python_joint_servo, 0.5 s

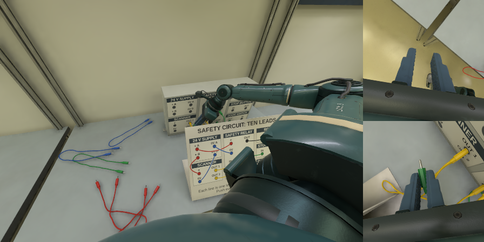R joints 104 93 -119 103 105 -51 -39, 415 -435 152, 36 33 -87, 66 -75 -1, 11. L joints 72 111 -47 131 101 -81 26, 325 417 368, 46 1 -89, 1 -100 0, 25. Torso joints 498. Base. Head -41 40. Camera 94 -56 585, 58 -50 -64, -65 -76 0
right.servo_j([1.808, 1.629, -2.083, 1.806, 1.828, -0.885, -0.680])
right.gripper.move(0.011)
left.servo_j([1.258, 1.934, -0.813, 2.288, 1.759, -1.405, 0.450])
left.gripper.move(0.025)
torso.move(0.498)
base.move(0.000, 0.000, 0.000)
head.move(-0.712, 0.699)

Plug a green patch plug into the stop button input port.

right.servo_j([1.821, 1.860, -1.980, 1.699, 1.602, -0.915, -0.236])
right.gripper.move(0.000)
left.servo_j([1.258, 1.935, -0.815, 2.289, 1.757, -1.403, 0.450])
